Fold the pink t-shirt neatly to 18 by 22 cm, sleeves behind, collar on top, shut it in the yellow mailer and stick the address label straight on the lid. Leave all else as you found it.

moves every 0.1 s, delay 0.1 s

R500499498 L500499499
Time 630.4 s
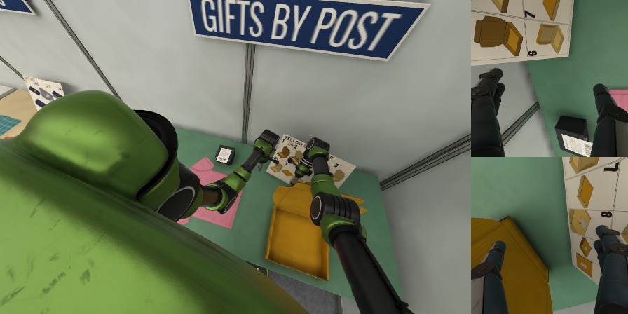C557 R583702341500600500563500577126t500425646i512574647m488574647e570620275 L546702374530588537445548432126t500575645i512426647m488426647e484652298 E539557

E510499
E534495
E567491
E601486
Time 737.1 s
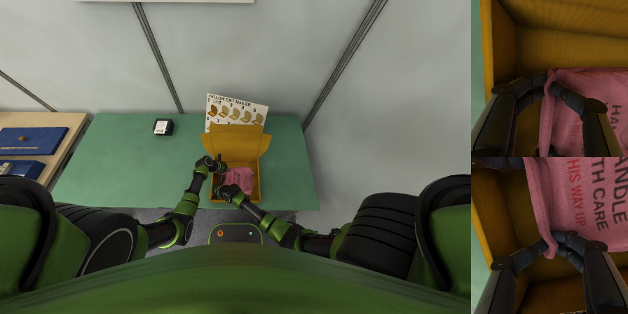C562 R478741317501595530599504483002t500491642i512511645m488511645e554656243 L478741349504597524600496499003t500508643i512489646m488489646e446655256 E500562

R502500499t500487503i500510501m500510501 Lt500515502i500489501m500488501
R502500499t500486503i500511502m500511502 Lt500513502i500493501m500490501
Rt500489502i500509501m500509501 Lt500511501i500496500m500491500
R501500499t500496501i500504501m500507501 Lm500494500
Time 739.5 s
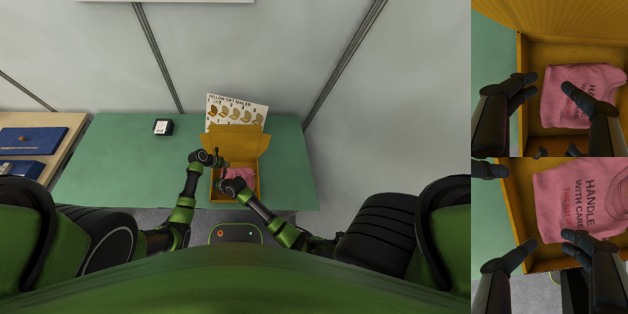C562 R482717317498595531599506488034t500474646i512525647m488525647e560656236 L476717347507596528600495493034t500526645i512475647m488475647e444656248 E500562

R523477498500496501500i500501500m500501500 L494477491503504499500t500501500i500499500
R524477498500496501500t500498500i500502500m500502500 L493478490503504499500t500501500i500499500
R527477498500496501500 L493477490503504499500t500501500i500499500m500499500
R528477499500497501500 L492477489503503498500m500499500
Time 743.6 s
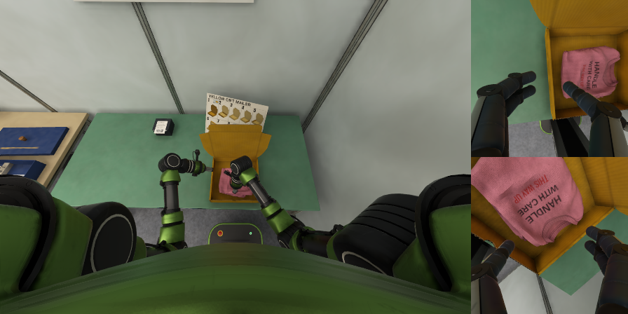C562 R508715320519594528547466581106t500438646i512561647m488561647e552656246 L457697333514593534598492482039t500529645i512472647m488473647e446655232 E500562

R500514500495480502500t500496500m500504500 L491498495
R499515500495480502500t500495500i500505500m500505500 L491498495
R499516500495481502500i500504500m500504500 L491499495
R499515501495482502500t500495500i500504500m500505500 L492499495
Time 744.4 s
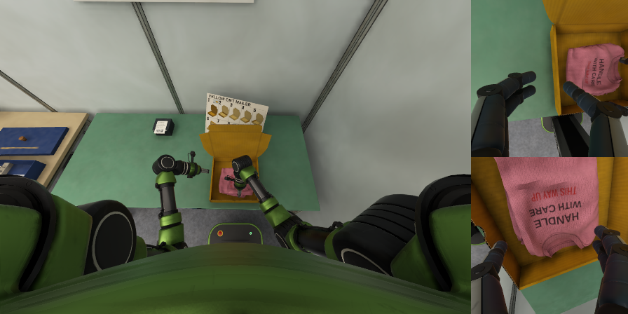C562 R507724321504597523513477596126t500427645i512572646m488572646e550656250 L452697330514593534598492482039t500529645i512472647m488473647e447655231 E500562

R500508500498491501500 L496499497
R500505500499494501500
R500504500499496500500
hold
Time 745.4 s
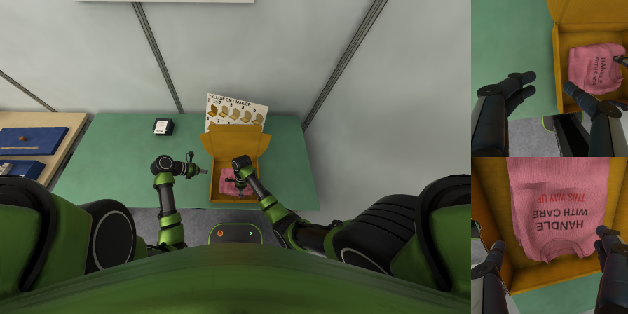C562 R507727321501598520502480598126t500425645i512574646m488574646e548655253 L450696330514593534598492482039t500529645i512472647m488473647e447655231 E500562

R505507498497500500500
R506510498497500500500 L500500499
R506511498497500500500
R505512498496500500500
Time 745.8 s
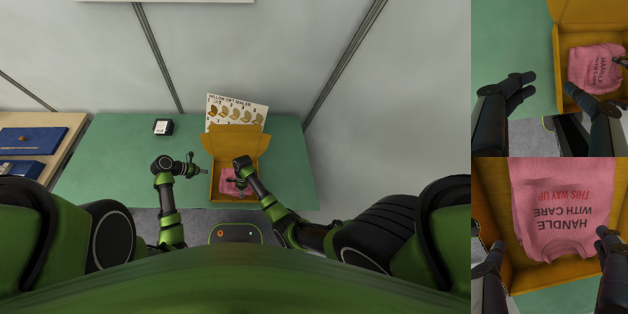C562 R508729321501598518502482598126t500425645i512574646m488574646e548655253 L450696330514593534598492482039t500529645i512472647m488473647e447655231 E500562

R504511498
R502512499497500500500
R501513499
R501515499498500500500
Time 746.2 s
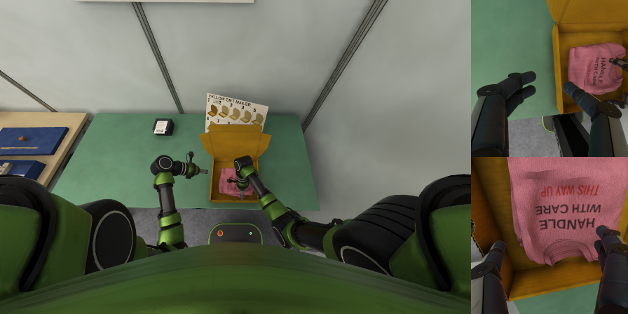C562 R509733320501599514502486599126t500425645i512574646m488574646e548655255 L450696330514593534598492482039t500529645i512472647m488473647e447655231 E500562

R501516498
R501516499
R500515499499500500500
R500513499
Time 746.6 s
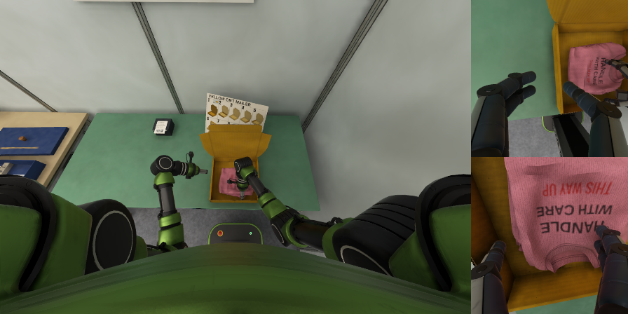C562 R510738320501599512502488599126t500425645i512574646m488574646e547655257 L450696330514593534598492482039t500529645i512472647m488473647e447655231 E500562

R500510499t500501500i500499500m500499500
Rt500505502i500496502m500496502
R501503499t500503500i500496500m500497500
Rt500505502i500496502m500496502
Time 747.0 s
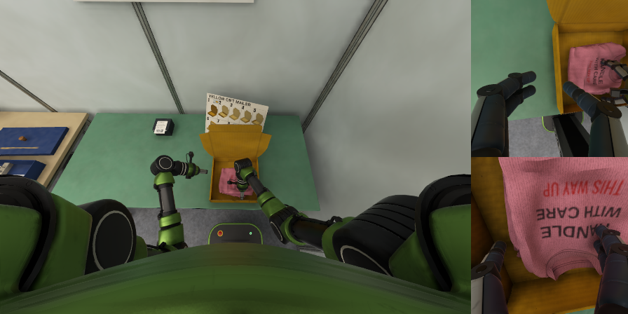C562 R509742320501599512502488599126t500427646i512573647m488573647e546654259 L450696330514593534598492482039t500529645i512472647m488473647e447655231 E500562

R501500500t500512504i500491503m500491503
Rt500502500i500499500m500498500
R500500501t500505501i500496501m500496501
R500501502501500500500t500513502i500490502m500491502
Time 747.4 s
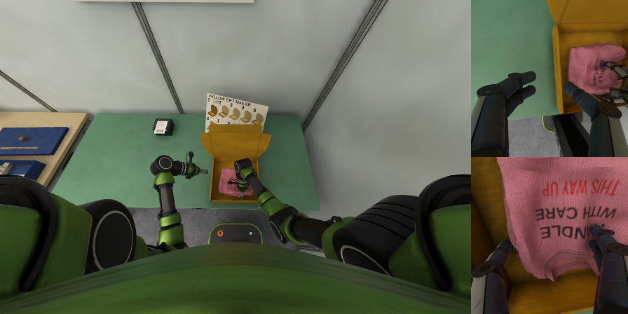C562 R510742320501599511502489599116t500434648i512566649m488567649e546654259 L450696330514593534598492482039t500529645i512472647m488473647e447655231 E500562

R500500502t500525503i500480503m500481503
R500500502t500525502i500481502m500482502
R501501503502500500500t500521501i500485501m500486501
R501502504t500515498i500489499m500490499
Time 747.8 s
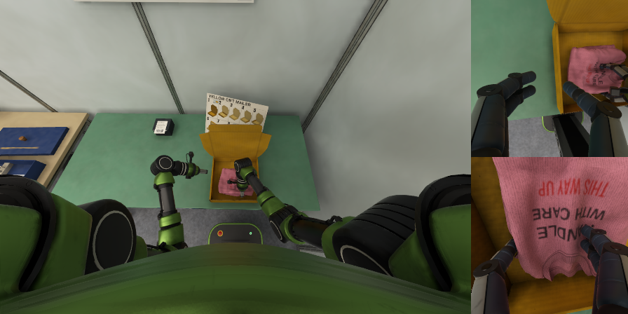C562 R509742321501599511502489599085t500450650i512552651m488552651e546654260 L450696330514593534598492482039t500529645i512472647m488473647e447655231 E500562

R501502504t500512497i500490498m500491498
R500501504t500511496i500490497m500491497
R500500504502500500500t500513495i500482495m500483495
R500500504t500502498i500490497m500492497
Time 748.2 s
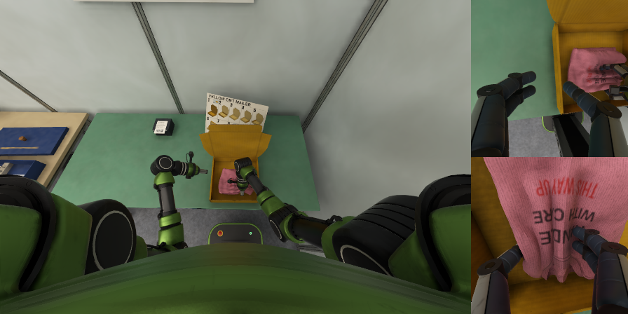C562 R510742322501599513502487599057t500467647i512541649m488540649e545654260 L450696330514593534598492482039t500529645i512472647m488473647e447655231 E500562

R500500504t500497499i500496498
R500500504t500483501i500513500m500513500
R501499505t500494500i500503500m500503500
Rt500490500i500510500m500509500
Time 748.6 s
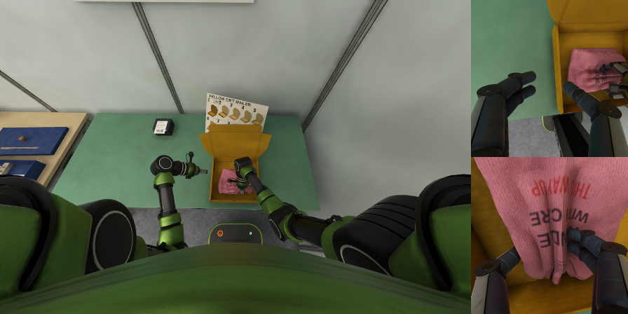C562 R509742324501599514502486599052t500465645i512534646m488534646e545654261 L450696330514593534598492482039t500529645i512472647m488473647e447655231 E500562

R501500503t500486500i500515500m500513500
Rt500485500m500515500
R500500500501500500500
Rt500495500
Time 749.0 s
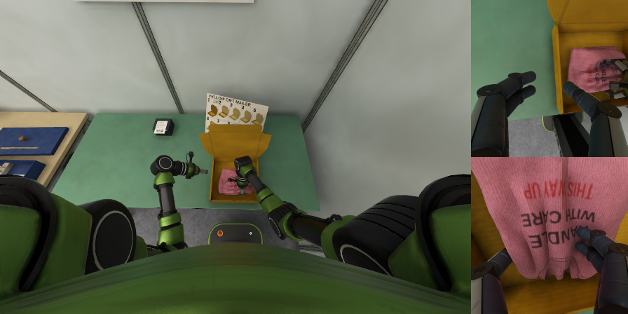C562 R510742325501599514502486599081t500450646i512549647m488548647e545653262 L450696330514593534598492482039t500529645i512472647m488473647e447655231 E500562

Rt500497500
Rt500497500
hold
Rt500496499i500502500m500501500
hold
Rt500494499i500503500m500503500
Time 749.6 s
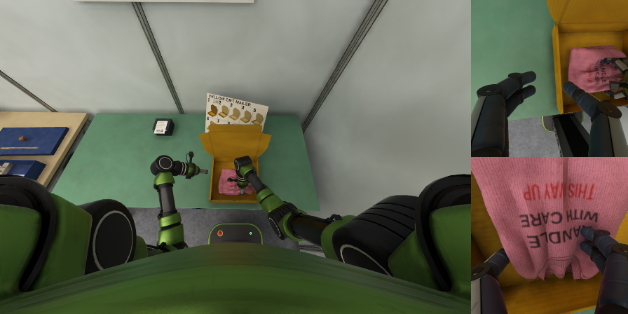C562 R510742325501599515502485599090t500446646i512553647m488553647e545653262 L450696330514593534598492482039t500529645i512472647m488473647e447655231 E500562

Rt500495500i500503500m500503500
R501500499500500501500t500495500i500503500m500503500
Rt500495500i500504500m500504500
Rt500495500i500504500m500504500
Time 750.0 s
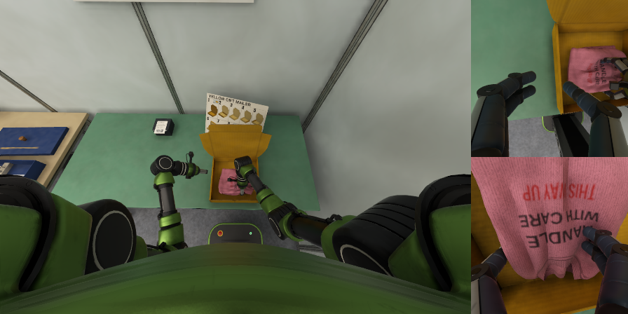C562 R510742325501599515502485599098t500441645i512556647m488556647e545654262 L450696330514593534598492482039t500529645i512472647m488473647e447655231 E500562

R500500499499500500500t500494500i500504500m500504500
Rt500494500i500504500m500504500
R500500498t500494500i500504500m500504500
Rt500495500i500505500m500505500
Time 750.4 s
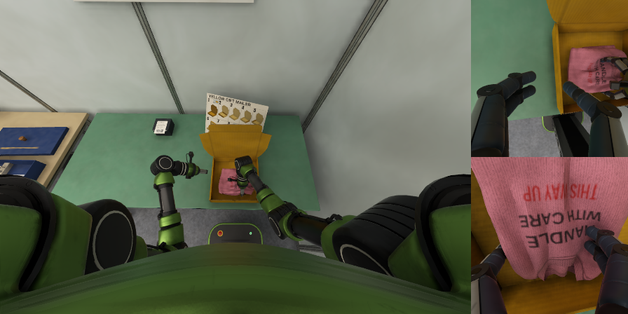C562 R510742325500599513502487599109t500434645i512560647m488560647e545653262 L450696330514593534598492482039t500529645i512472647m488473647e447655231 E500562

Rt500496500i500505500m500505500
R500499499500500500500t500495500i500505500m500506500
hold
R500499498t500495499i500505500m500504500
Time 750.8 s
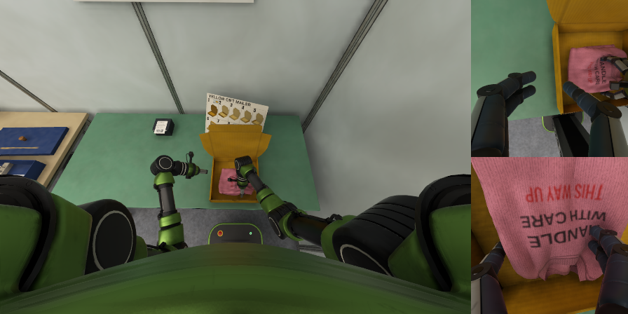C562 R510742325500599513502487599122t500428645i512567647m488567647e545653262 L450696330514593534598492482039t500529645i512472647m488473647e447655231 E500562

hold
R501499498500500500500m500502500
R501497498t500501500
R501494498t500503501
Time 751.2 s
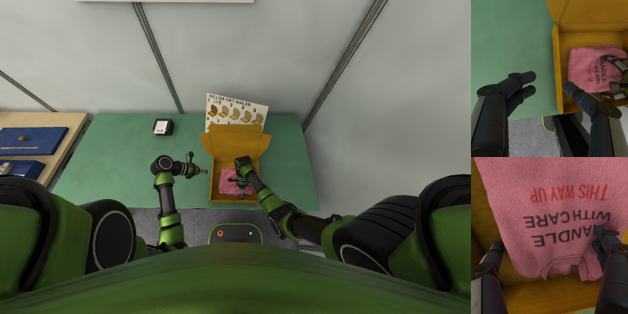C562 R510742324501599513502487599126t500424645i512571647m488571647e545653262 L450696330514593534598492482039t500529645i512472647m488473647e447655231 E500562

R500488498501500500500
R500483497502500500500
R500478497t500501500
R501475497503500500500t500503500i500498500m500498500
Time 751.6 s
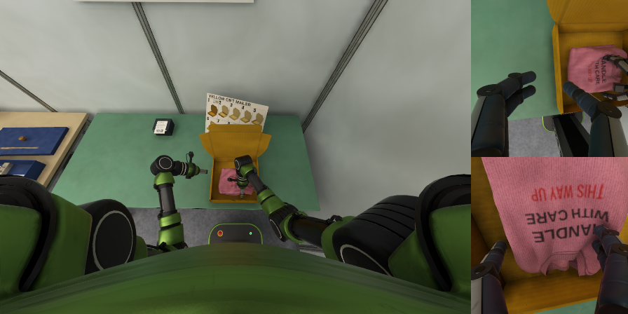C562 R510739324501599514502486599126t500427645i512571647m488571647e545654260 L450696330514593534598492482039t500529645i512472647m488473647e447655230 E500562

R501474498505500500500t500504502i500497501m500497501
R501475498508500500500t500502500i500498500m500498500
R501475499509500500500t500505501i500497501m500497501
R502475499510500500500t500500499i500499499m500499499
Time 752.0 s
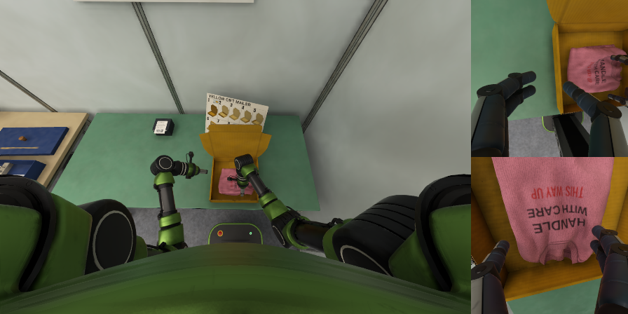C562 R510731324500598519502481598120t500431646i512568647m488568647e548655256 L450696330514593534598492482039t500529645i512472647m488473647e447655231 E500562

R503475500511500500500t500502500i500498500m500498500
R504475500511500500500t500510502i500492501m500492501
R504474501511500500500t500501500i500500499m500499500
R504473502511500500500t500507501i500495501m500494501
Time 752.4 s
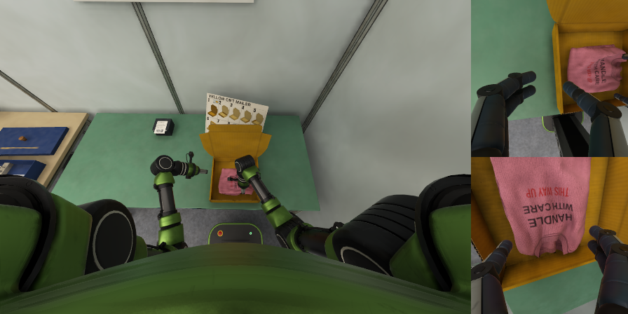C562 R510723324501595530502470595109t500437647i512563648m488563648e551656249 L450696330514593534598492482039t500529645i512472647m488473647e447655231 E500562

R505472502511500499500t500497498i500501499m500501499
R505473502510500499500t500502500i500497500m500498500
R505477501509500499500t500497499i500501499m500501499
R504482501507500500500t500504500i500498500m500497500
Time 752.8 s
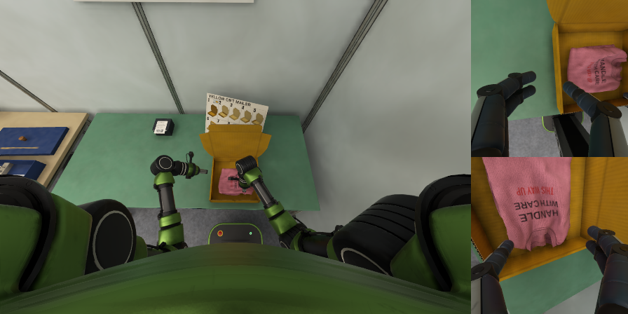C562 R512715325501591541502459591107t500437647i512562647m488562647e553656244 L450696330514593534598492482039t500529645i512472647m488473647e447655231 E500562

R502489501t500498499i500501499m500501499
R501494500t500498499
hold
Ri500501500
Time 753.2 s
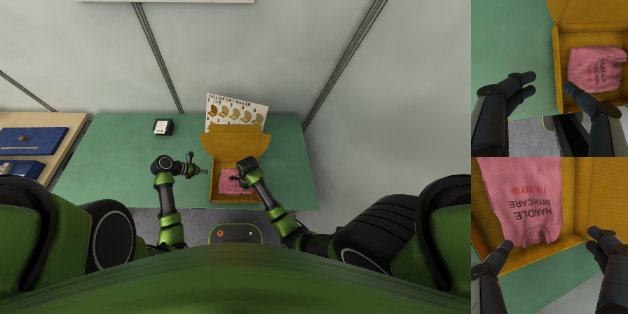C562 R512711326501589545502455589109t500436646i512562646m488562647e555656242 L450696330514593534598492482039t500529645i512472647m488473647e447655231 E500562

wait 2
R501499499t500501500i500499500m500499500
R502499499499500500500t500504500i500496500m500496500
R504500500498500500500t500507501i500495501m500495501
R506501500t500503500i500497500m500497500
R507502500497500500500t500503500i500497500m500497500
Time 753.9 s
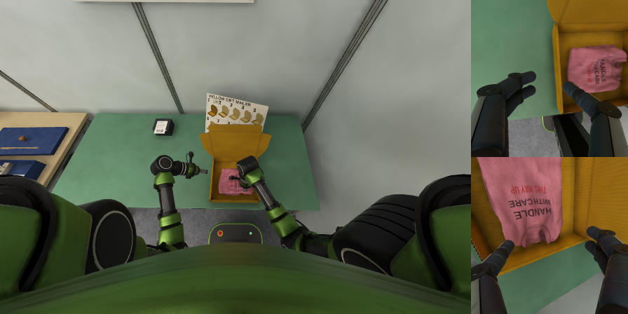C562 R513711326501590544501456590103t500440646i512560647m488560647e555656242 L450696330514593534598492482039t500529645i512472647m488473647e447655231 E500562

R508503500497500500500t500511501i500491501m500491501
R508504500496500500500t500504500i500495500m500495500
R508505500496500500500t500503500i500496500m500496500
R508506500496500500500t500502499i500497499m500497499
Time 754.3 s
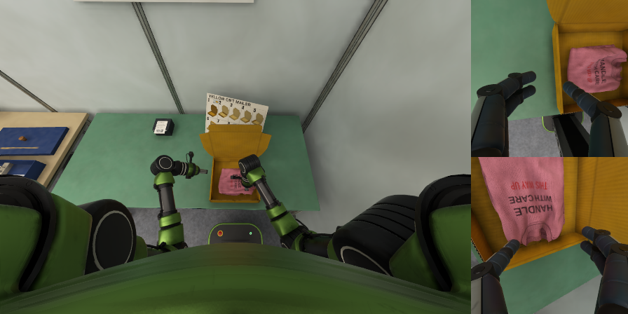C562 R515712326501591541501459591088t500448646i512553647m488553647e554656242 L450696330514593534598492482039t500529645i512472647m488473647e447655231 E500562

R507507500496500500500i500498500m500498500
R507508500496500500500t500512499i500491500m500491500
R507509500496500500500t500504500i500495500m500495500
R507510501496500500500t500504500i500495500m500496500
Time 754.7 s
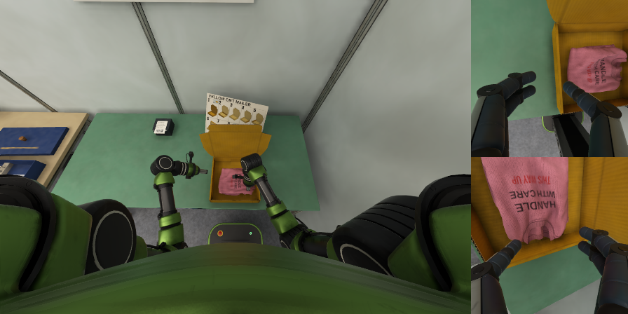C562 R517714326501593537502463593080t500452646i512549647m488549647e554656244 L450696330514593534598492482039t500529645i512472647m488473647e447655231 E500562

R506511501496500500500t500504500i500498500m500498500
R506512501496500500500t500513499i500492500m500491500
R506512500496500500500t500505500i500495500m500495500
R505513500496500500500t500503500i500495500m500495500
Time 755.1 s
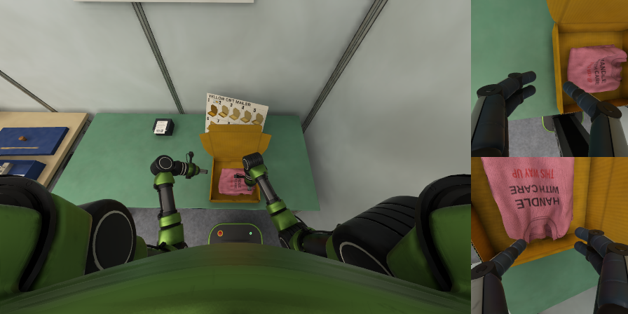C562 R519718327501594533502467594066t500460645i512543647m488543647e553656246 L450696330514593534598492482039t500529645i512472647m488473647e447655231 E500562

R505513500496500500500t500503501i500495500m500495500
R504514501497500500500t500503500i500495500
R504514501497500500500t500505500i500495500m500495500
R504515501497500500500t500504500i500495500m500495500
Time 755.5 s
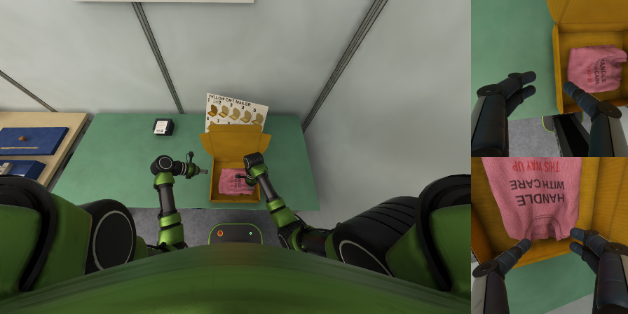C562 R521722327501596529502471596055t500465646i512537647m488536647e552656248 L450696330514593534598492482039t500529645i512472647m488473647e447655231 E500562

R504515501496500500500t500505500i500495500m500495500
R503515501495500500500t500504500i500495500m500495500
R503516502494500500500t500505500i500495500m500494500
R503519502492500500500i500495500m500495500
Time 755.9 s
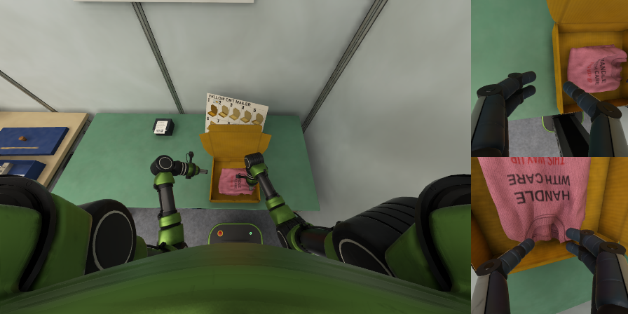C562 R522727328501597525501475597044t500470646i512531647m488531647e551656250 L450696330514593534598492482039t500529645i512472647m488473647e447655231 E500562

R503522502491500500500t500507499i500495499m500495499
R503524503490500500500t500514496i500489497m500489497
R502524502489500500500t500502500i500498500m500498500
R502523501491500500500t500496501i500500501m500500501
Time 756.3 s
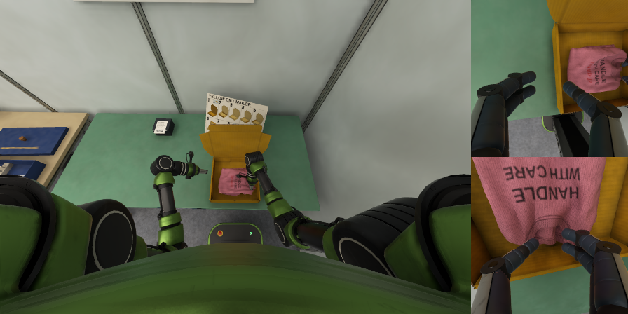C562 R522734328501599516501484599028t500479644i512524646m488523646e549655257 L450696330514593534598492482039t500529645i512472647m488473647e447655231 E500562

R501520500493500500500
R500518499495500500500t500497501
R500515499496500500500
R500511499
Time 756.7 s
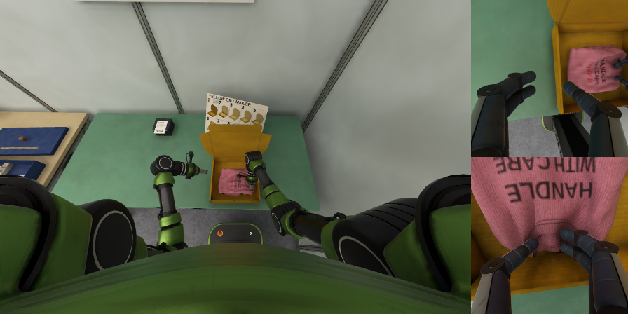C562 R523740328501600507501493600031t500475645i512524647m488523647e547653265 L450696330514593534598492482039t500529645i512472647m488473647e447655230 E500562

R501507499t500498500i500501500m500502500
R500503501
R501502501t500496500i500503500m500503500
R501502501i500503500
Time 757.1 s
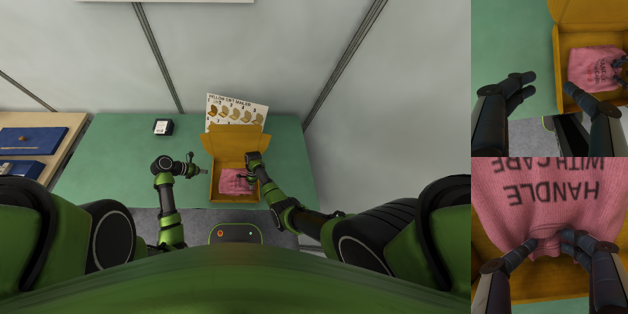C562 R523743329501600505502495600033t500474645i512524647m488525647e546652268 L450696330514593534598492482039t500529645i512472647m488473647e447655231 E500562

R501502501t500495500i500505500m500504500
R501501502t500495500i500505500m500503500
R501501502500500500500t500493501i500506500m500504500
R501501502t500493501i500505500
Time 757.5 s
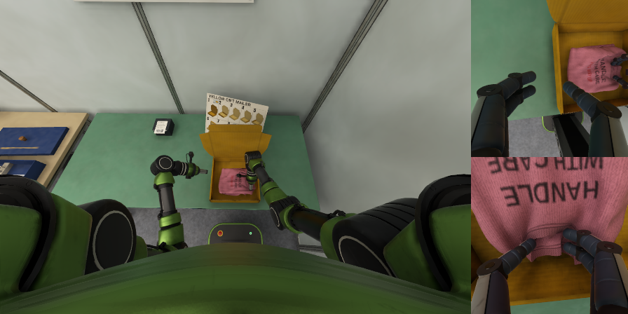C562 R523743329501600505502495600040t500471645i512528647m488528647e546652269 L450696330514593534598492482039t500529645i512472647m488473647e447655231 E500562

Rt500492501i500506500m500503500
R501501501t500493501i500505500
R501501501t500492501i500506500m500503500
R500502501t500492501m500503500
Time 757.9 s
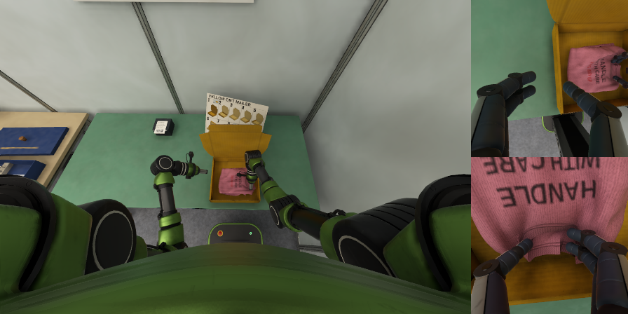C562 R523743330500600504502496600049t500467645i512534646m488531647e546652270 L450696330514593534598492482039t500529645i512472647m488473647e447655231 E500562

R500502501t500491500i500505500m500504500
R501502501i500504500
hold
R501502500
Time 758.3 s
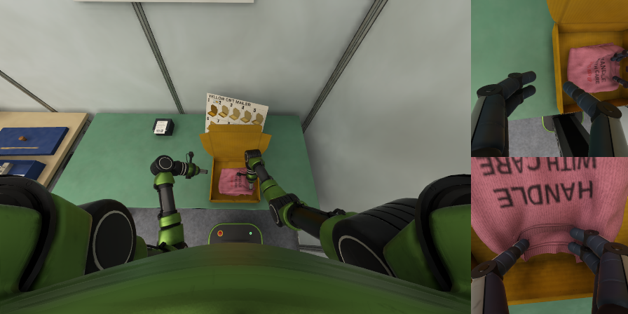C562 R523743331500600504501496600058t500461645i512538646m488535647e545651271 L450696330514593534598492482039t500529645i512472647m488473647e447655231 E500562

Rt500502500i500499500m500497499
Rt500509499i500494500m500493499
Rt500515498i500490499m500489498
Rt500514498i500489499m500490499
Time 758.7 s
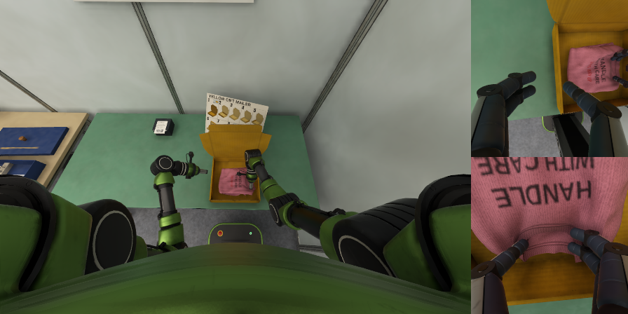C562 R523743332500600504502496600055t500462645i512537646m488533646e545651272 L450696330514593534598492482039t500529645i512472647m488473647e447655231 E500562

Rt500508499
Rt500503500m500496500
Rt500500502i500497501m500498501
Rt500498502m500500501
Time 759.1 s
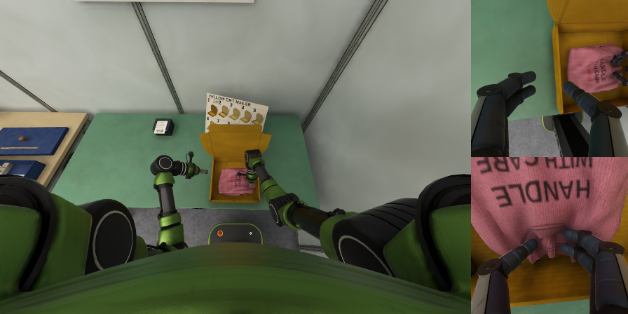C562 R523744331501600505502495600033t500475644i512527645m488523645e545651271 L450696330514593534598492482039t500529645i512472647m488473647e447655230 E500562

Rt500498501i500499501
Rt500495500i500503500m500505500
R500500498t500490501i500508501m500511501
Rt500489501i500510501m500513501
Rt500490500i500509500
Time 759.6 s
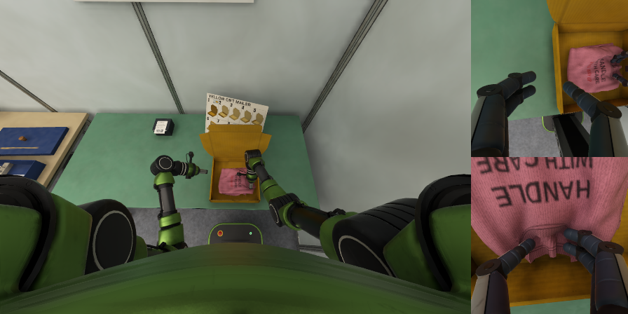C562 R523744331501600505502495600044t500469645i512530647m488530647e545651271 L450696330514593534598492482039t500529645i512472647m488473647e447655230 E500562

Rt500492500i500507500m500505500
Rt500494500i500506499
hold
Rt500495501i500505500m500502500
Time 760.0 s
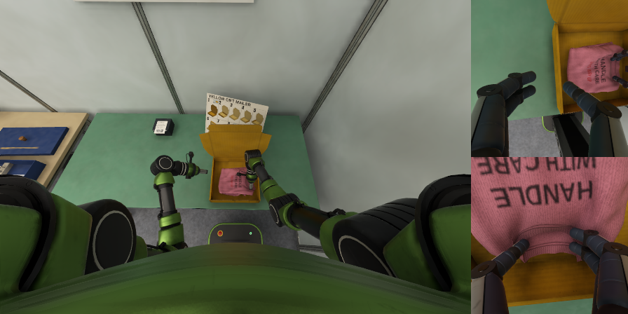C562 R523744331501600505502495600059t500461645i512538646m488536647e546651271 L450696330514593534598492482039t500529645i512472647m488473647e447655231 E500562

hold
R501500498t500495501m500502500
Rt500496500
R501500498i500503500
R500499498501500500500m500501500
R500497498502500500500t500499500i500501500m500499500
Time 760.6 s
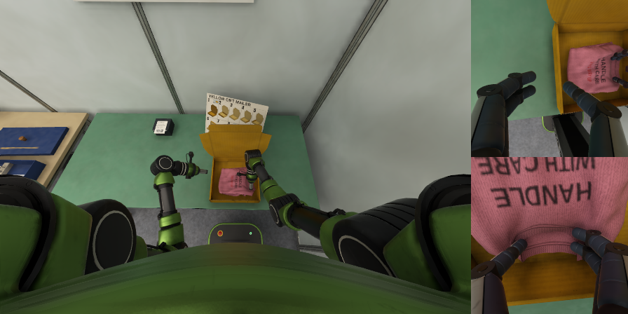C562 R523743331501600504502496600064t500458646i512540646m488538647e546651271 L450696330514593534598492482039t500529645i512472647m488473647e447655230 E500562

R500494498503500500500t500505499i500495500m500496499
R500489498504500500500t500511499i500491500m500492499
R500484498504500500500t500517497i500487498m500488498
R500481498505500500500t500499500i500500501m500503500
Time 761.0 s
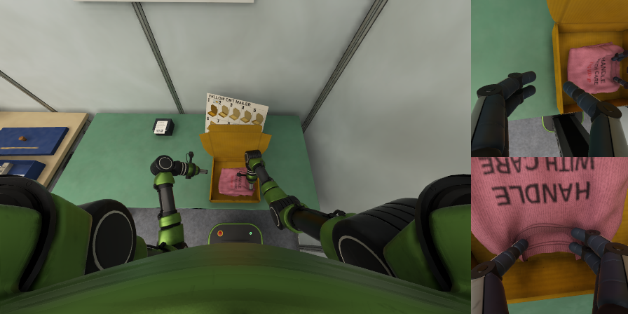C562 R523742331501600507502493600057t500462645i512537646m488535646e546652268 L450696329514593534598492482039t500529645i512472647m488473647e447655230 E500562

R501480498506501500500t500493501i500505501m500507501
R501479497507501500500
R502483497506502500500
R501489497504501500500
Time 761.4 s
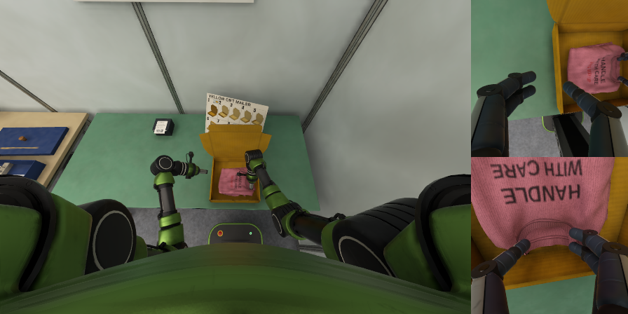C562 R523736331501599513502487599058t500462645i512537647m488537647e548654262 L450696330514593534598492482039t500529645i512472647m488473647e447655230 E500562

hold
hold
hold
hold
